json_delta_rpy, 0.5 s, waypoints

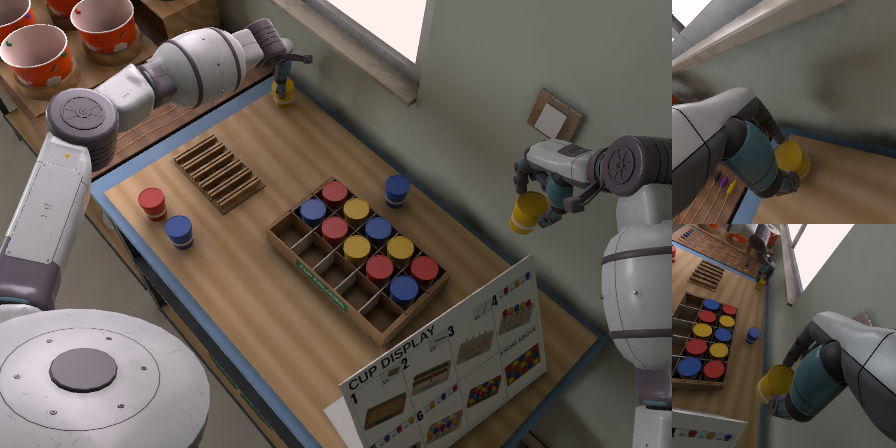R 792 -323 354, 0 0 -100, 64 77 0, 31, tips 22 22 153, 22 92 154, 9 55 82. L 1062 358 82, 1 0 -100, -90 -44 -1, 31, tips 21 -22 153, 22 -92 154, 9 -55 81. Camera 112 -285 1169, 49 24 -84, 48 -88 2

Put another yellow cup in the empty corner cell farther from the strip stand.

{"right": {"position": {"x": -42.5, "y": 40.4, "z": 51.9}, "rotation": {"roll": -0.1, "pitch": -0.1, "yaw": -22.3}, "grip": 0.13, "thumb": {"thumb_x": 0.7, "thumb_y": 5.2, "thumb_z": -1.1}, "index": {"index_x": 0.6, "index_y": -4.8, "index_z": -0.6}, "middle": {"middle_x": 0.0, "middle_y": -0.4, "middle_z": 0.7}}, "left": {"position": {"x": 0.0, "y": 0.4, "z": -0.1}, "grip": 0.14, "thumb": {"thumb_x": 0.1, "thumb_y": -4.7, "thumb_z": -0.8}, "index": {"index_x": 0.3, "index_y": 4.9, "index_z": -0.6}, "middle": {"middle_x": 0.0, "middle_y": 0.4, "middle_z": 0.7}}}
